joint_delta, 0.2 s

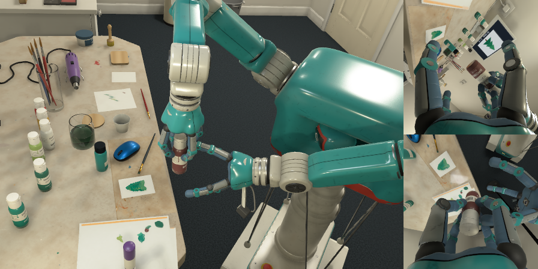R joints 140 68 -120 88 -52 86 149, 501 -302 231, 0 -1 -100, 42 91 0, 25, tips 0 -19 123, 20 0 123, 0 20 123, -18 0 122. L joints 130 14 -112 85 -29 -20 71, 485 -261 184, 33 -91 -26, 94 34 1, 126, tips 0 73 123, 73 0 123, 0 -73 123, -73 0 123. Torso joints 247. Camera 992 -15 770, -68 -33 -65, -52 85 11

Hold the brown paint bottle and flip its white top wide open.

R500500500500500500500485t500519490i472500484m501473484r525500485 L506499506489505513501500
